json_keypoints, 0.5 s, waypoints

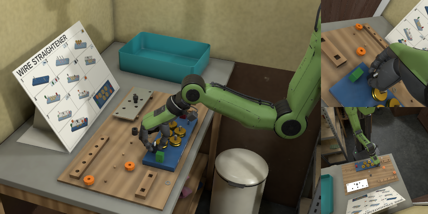R 530 -131 52, 0 0 -100, 100 7 0, 11, tips 15 32 124, 24 58 125, 6 59 125, -10 43 55. Base. Camera 439 791 808, 7 -83 -55, -100 -10 2
{"arm": {"points": [530.6, -131.0, 171.9, 514.7, -131.7, 52.0, 545.9, -129.4, 51.9], "thumb": [15.3, 32.2, 124.0], "index": [24.1, 58.2, 125.4], "middle": [6.5, 58.9, 125.0], "ring": [-10.0, 42.8, 55.3]}, "base": [0.0, 0.0, 0.000]}

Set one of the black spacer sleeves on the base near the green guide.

{"arm": {"points": [530.5, -131.0, 168.9, 520.4, -131.5, 48.9, 540.3, -129.9, 48.9], "thumb": [15.8, 43.0, 120.9], "index": [22.8, 52.5, 123.5], "middle": [5.5, 54.0, 123.7], "ring": [-9.9, 42.0, 55.8]}, "base": [0.0, 0.0, 0.001]}
